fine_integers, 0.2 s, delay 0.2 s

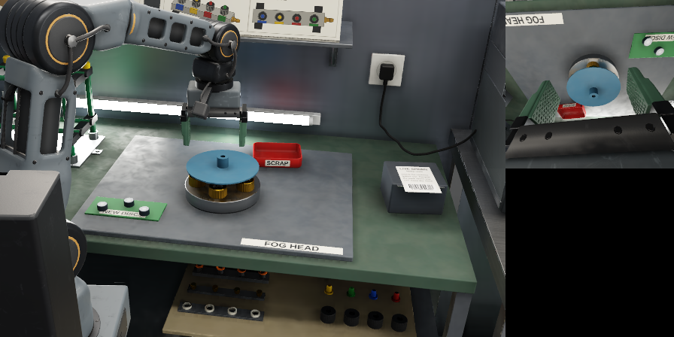R 366 -252 212, 0 0 -100, 0 100 0, 94. Base. Camera -686 -304 698, 88 -2 -47, -1 -100 3
36592,-25182,21168,9,31406,-14,9400,0,0,0

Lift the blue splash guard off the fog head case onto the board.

36635,-25315,21109,9,31420,-1,9400,3437,-236,-1441
